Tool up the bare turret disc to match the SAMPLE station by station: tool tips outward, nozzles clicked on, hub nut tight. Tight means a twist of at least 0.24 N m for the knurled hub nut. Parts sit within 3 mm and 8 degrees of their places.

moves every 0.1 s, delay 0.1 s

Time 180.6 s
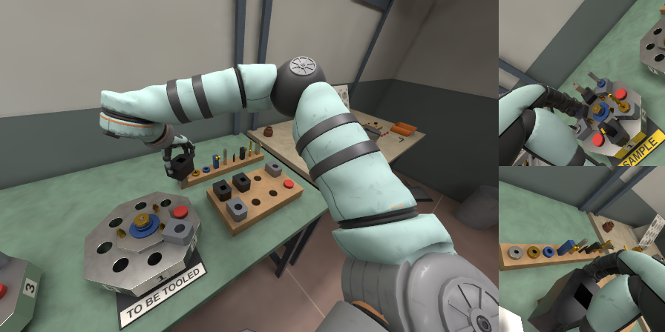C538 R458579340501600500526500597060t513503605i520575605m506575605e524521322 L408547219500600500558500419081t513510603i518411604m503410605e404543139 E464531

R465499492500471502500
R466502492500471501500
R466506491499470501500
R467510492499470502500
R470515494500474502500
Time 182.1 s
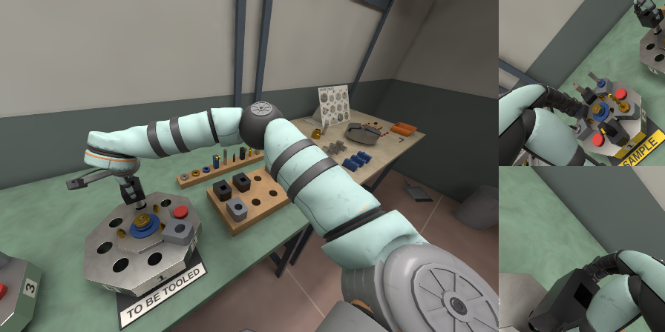C538 R426597333500600500442500581060t513503605i520575605m506575605e514539324 L408547219500600500558500419081t513510603i518411604m503410605e404543139 E464531

R503495500
hold
R503494499
hold
hold
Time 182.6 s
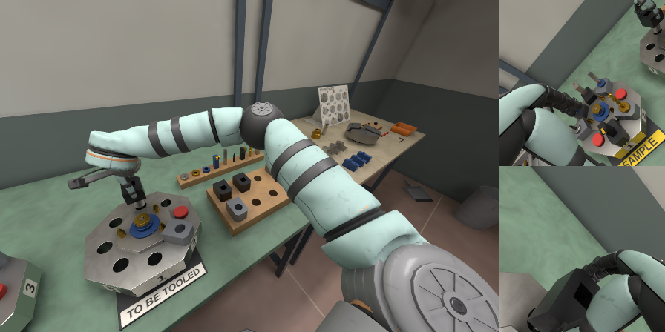C538 R427597333500600500442500582060t513503605i520575605m506575605e514539324 L408547219500600500558500419081t513510603i518411604m503410605e404543139 E464531

R501496499500499500500
R501498499
R502500499
R502501499
R502502499
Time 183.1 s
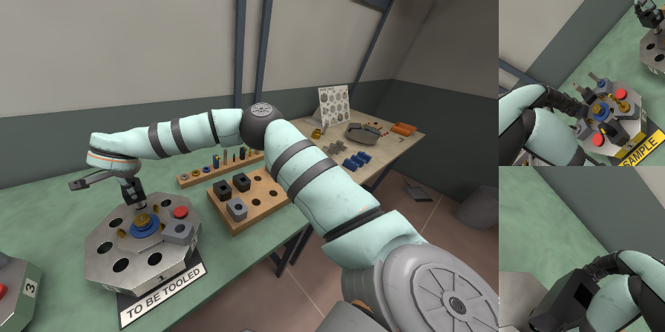C538 R427599333500600500441500581060t513503605i520575605m506575605e514540324 L408547219500600500558500419081t513510603i518411604m503410605e404543139 E464531

R502504499500499500500
R502507499
R502509499e499513502
R502511499e498516502
R502511499e496511500
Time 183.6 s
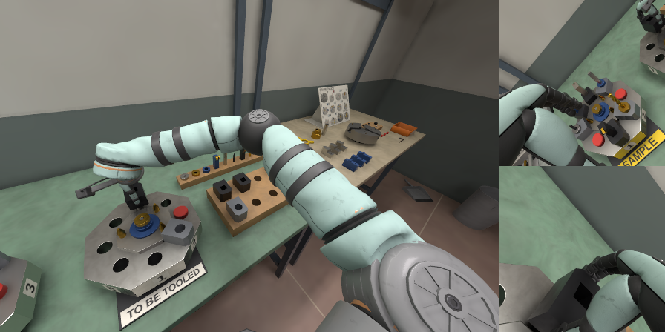C538 R427605333501600500441501581060t513503605i520575605m506575605e514545325 L408547219500600500558500419081t513510603i518411604m503410605e404543139 E464531

R502506499e497505499
R502501499e497502499
R502497499
hold
hold
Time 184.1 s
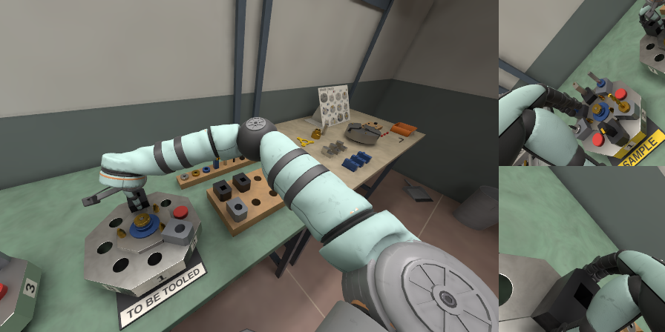C538 R427609333501600500441501581060t513503605i520575605m506575605e513547325 L408547219500600500558500419081t513510603i518411604m503410605e404543140 E464531

R502500499t501530496i499485499m499486498
Rt500510500i500495500m500495500
Rt500499500i500501500m500501500
R502499500i500501500m500501500
Rt500498500i500501500m500501500
Rt500498500i500502500m500502500
